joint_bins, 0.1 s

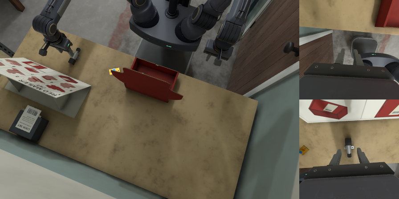R joints 32 31 34 65 -37 88 -2, 521 -394 98, 0 0 -100, 2 -100 0, 50. L joints 9 -9 8 105 -19 83 1, 320 300 151, 0 0 -100, 0 -100 0, 28. Torso joints 342. Base. Camera 836 177 1049, -24 -9 -97, -36 93 1

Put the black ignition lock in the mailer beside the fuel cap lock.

128 129 128 130 128 126 129 116 128 128 128 128 128 128 128 64 128 128 128 128
